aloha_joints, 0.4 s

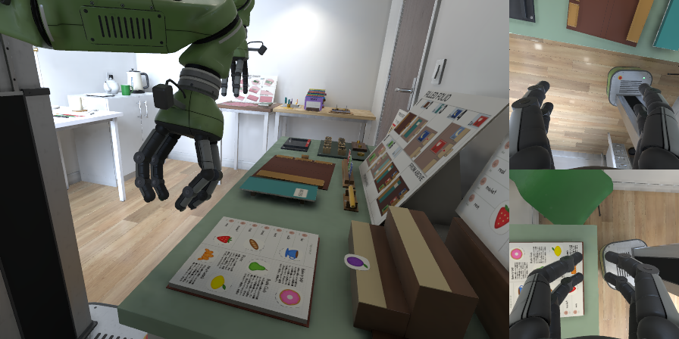R joints -26 -33 72 52 112 139 -23, 362 -131 111, -14 -35 -93, -99 13 10, 32, tips 18 -24 147, 18 24 147, -18 24 146, -18 -25 147. L joints 40 -37 79 73 65 -154 116, 335 410 227, 0 0 -100, 0 -100 0, 126, tips 18 74 147, 18 -74 147, -18 -74 147, -18 74 147. Torso joints 811. Base. Camera 522 -475 284, -12 94 -33, 99 14 5
[0.694, -0.641, 1.382, 1.267, 1.141, -2.691, 2.017, 1.00, 0.018, 0.074, 0.147, 0.018, -0.074, 0.147, -0.018, -0.074, 0.147, -0.018, 0.074, 0.147, -0.453, -0.569, 1.265, 0.911, 1.948, 2.417, -0.405, 0.25, 0.018, -0.024, 0.147, 0.018, 0.024, 0.147, -0.018, 0.024, 0.146, -0.018, -0.025, 0.147, 0.811, 0.000, 0.000, 0.000]

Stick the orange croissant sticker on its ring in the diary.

[0.693, -0.638, 1.380, 1.267, 1.139, -2.690, 2.017, 1.00, 0.018, 0.074, 0.147, 0.018, -0.074, 0.147, -0.018, -0.074, 0.147, -0.018, 0.074, 0.147, -0.512, -0.776, 1.471, 0.965, 1.835, 2.577, -0.483, 0.25, 0.018, -0.024, 0.147, 0.018, 0.024, 0.147, -0.018, 0.024, 0.146, -0.018, -0.024, 0.147, 0.811, 0.000, 0.000, 0.000]
